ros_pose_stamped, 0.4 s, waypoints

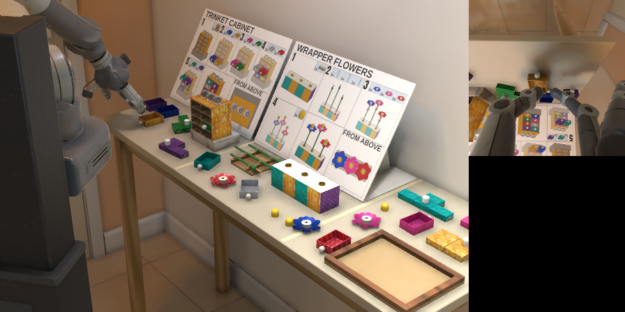R 750 98 859, 40 -33 -86, 66 75 2, 13, tips 0 -19 176, 30 125 157, 0 17 178, -30 125 157. Base. Camera -1094 -684 1680, 86 23 -45, 25 -97 -2
pose: {position: {x: 0.7501, y: 0.0982, z: 0.8588}, orientation: {x: 0.342, y: 0.901, z: -0.086, w: 0.252}}
gripper: {position: 0.0133}
thumb: {thumb_x: 0.0000, thumb_y: -0.0194, thumb_z: 0.1758}
index: {index_x: 0.0303, index_y: 0.1246, index_z: 0.1571}
middle: {middle_x: 0.0000, middle_y: 0.0172, middle_z: 0.1779}
ring: {ring_x: -0.0303, ring_y: 0.1247, ring_z: 0.1570}
base: {forward: 0.0000, left: 0.0000, turn_left: 0.000}

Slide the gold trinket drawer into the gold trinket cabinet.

pose: {position: {x: 0.7596, y: 0.0899, z: 0.8364}, orientation: {x: 0.333, y: 0.904, z: -0.083, w: 0.254}}
gripper: {position: 0.0136}
thumb: {thumb_x: 0.0000, thumb_y: -0.0201, thumb_z: 0.1754}
index: {index_x: 0.0303, index_y: 0.1238, index_z: 0.1575}
middle: {middle_x: 0.0000, middle_y: 0.0170, middle_z: 0.1779}
ring: {ring_x: -0.0303, ring_y: 0.1239, ring_z: 0.1574}
